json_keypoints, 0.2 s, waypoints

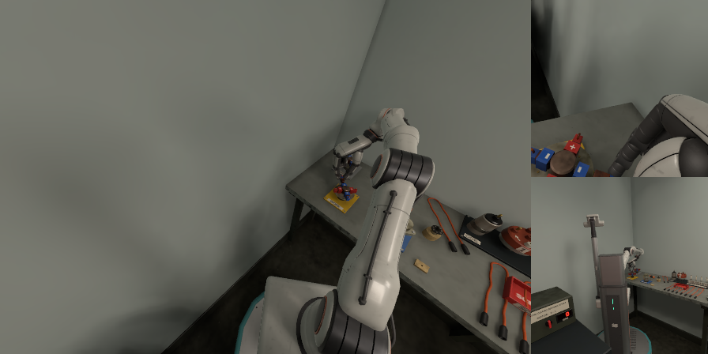R 637 -105 879, -27 -3 -96, -5 100 -1, 0, tips 22 51 176, 24 78 178, 9 64 89, -14 61 79, -31 60 72. Base. Camera 21 167 1484, 67 10 -73, 14 -99 0
{"arm": {"points": [670.0, -102.3, 994.5, 637.8, -115.2, 879.2, 636.8, -95.3, 878.9], "thumb": [21.8, 51.3, 175.9], "index": [23.8, 78.5, 178.0], "middle": [9.1, 64.3, 88.7], "ring": [-14.4, 60.8, 79.4], "little": [-31.4, 59.7, 72.1]}, "base": [0.0, 0.0, 0.000]}

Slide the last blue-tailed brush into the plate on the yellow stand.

{"arm": {"points": [667.3, -103.3, 989.5, 634.8, -115.9, 874.3, 634.0, -96.0, 874.0], "thumb": [24.5, 69.2, 169.9], "index": [26.4, 60.4, 171.0], "middle": [9.1, 64.3, 88.5], "ring": [-14.6, 61.2, 78.9], "little": [-30.8, 59.6, 72.2]}}
